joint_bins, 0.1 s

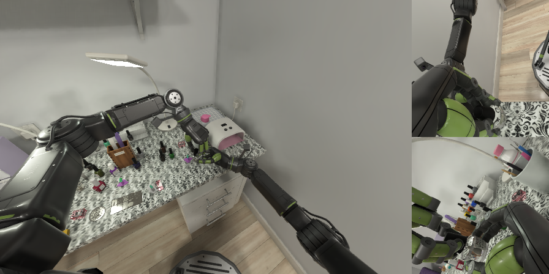R joints 34 16 -47 73 130 -44 5, 477 90 867, -44 88 14, 88 46 -12, 30, tips 15 22 124, 24 67 125, 5 67 125, -10 43 56, -22 42 51. L joints 84 34 -83 82 118 -80 -68, 470 92 907, -1 2 -100, 41 91 1, 15, tips 14 -28 124, 24 -57 125, 6 -60 125, -10 -40 58, -21 -40 52. Torso joints 355. Base. Head 7 42. Camera 107 10 1329, 73 9 -68, 12 -99 0

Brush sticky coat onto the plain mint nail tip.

121 131 129 139 124 144 131 40 128 128 128 128 128 128 128 128 128 128 128 128 128 128 128 129 134 126 139 120 142 152 1 128 128 128 128 128 128 128 128 128 128 128 127 128 128 128 128 128 128 128 128 128
